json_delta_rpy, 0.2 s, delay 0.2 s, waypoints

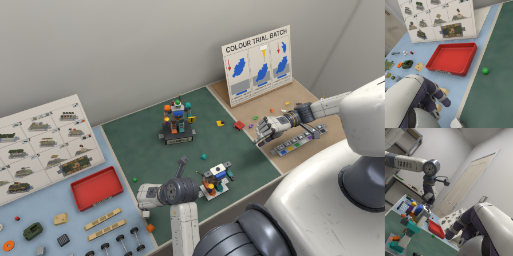R 386 -200 152, 6 71 -70, 6 70 71, 19, tips 15 23 124, 15 71 126, 7 43 74, -10 41 66, -21 39 59. L 392 243 102, 7 -5 -100, -66 -75 0, 33, tips 15 -14 124, 15 -80 125, 7 -44 74, -10 -40 66, -21 -39 59. Base. Camera 40 340 960, 51 -34 -79, -50 -87 5

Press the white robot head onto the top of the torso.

{"right": {"position": {"x": 0.3, "y": -0.5, "z": 0.4}, "rotation": {"roll": -0.4, "pitch": -0.4, "yaw": 0.1}, "thumb": {"thumb_x": -0.4, "thumb_y": -0.2, "thumb_z": -0.1}, "index": {"index_x": 0.0, "index_y": 0.6, "index_z": 0.0}, "middle": {"middle_x": 0.0, "middle_y": 0.1, "middle_z": 0.2}, "ring": {"ring_x": -0.1, "ring_y": 0.0, "ring_z": -0.2}, "little": {"little_x": -0.4, "little_y": 0.1, "little_z": -0.7}}, "left": {"position": {"x": 2.3, "y": 25.2, "z": -20.8}, "rotation": {"roll": 9.5, "pitch": 10.7, "yaw": 11.5}, "grip": 0.33, "thumb": {"thumb_x": 0.1, "thumb_y": -0.4, "thumb_z": -0.1}, "index": {"index_x": 0.0, "index_y": -0.1, "index_z": 0.0}, "middle": {"middle_x": 0.0, "middle_y": 0.0, "middle_z": 0.1}, "ring": {"ring_x": -0.1, "ring_y": -0.2, "ring_z": -0.5}, "little": {"little_x": 0.3, "little_y": 0.1, "little_z": 0.0}}, "base": {"forward": 0.1, "left": -0.1, "turn_left": 0.1}}
